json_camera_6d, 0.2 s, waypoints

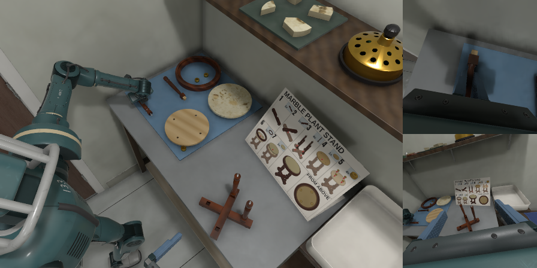R -9 259 586, 65 -43 63, 74 55 -39, 110. L -312 -177 1384, -33 7 94, 80 -51 32, 14. Base. Camera 1073, -1 -56 -83
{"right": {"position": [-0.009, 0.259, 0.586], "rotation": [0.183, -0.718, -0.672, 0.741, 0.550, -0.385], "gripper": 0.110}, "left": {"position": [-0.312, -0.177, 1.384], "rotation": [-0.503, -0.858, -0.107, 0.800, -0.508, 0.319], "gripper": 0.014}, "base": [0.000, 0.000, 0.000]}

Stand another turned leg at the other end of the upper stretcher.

{"right": {"position": [-0.009, 0.259, 0.586], "rotation": [0.183, -0.718, -0.672, 0.741, 0.550, -0.385], "gripper": 0.110}, "left": {"position": [-0.311, -0.183, 1.374], "rotation": [-0.502, -0.858, -0.107, 0.800, -0.508, 0.320], "gripper": 0.000}, "base": [0.000, 0.000, 0.000]}
